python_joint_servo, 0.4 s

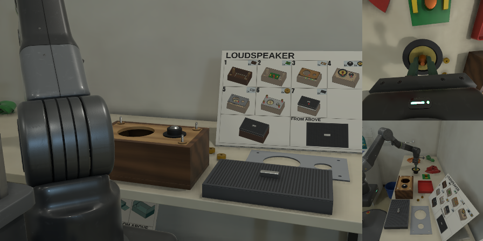R joints -42 53 59 0 68 42, 575 371 99, 0 -1 -100, 0 -100 1, 21. Torso joints 411. Base. Camera -392 -328 381, 91 32 -26, 32 -95 -1
arm.servo_j([-0.728, 0.933, 1.029, -0.003, 1.183, 0.734])
arm.gripper.move(0.021)
torso.move(0.411)
base.move(0.000, 0.000, 0.000)

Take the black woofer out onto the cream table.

arm.servo_j([-0.738, 0.974, 0.988, -0.002, 1.179, 0.743])
arm.gripper.move(0.001)
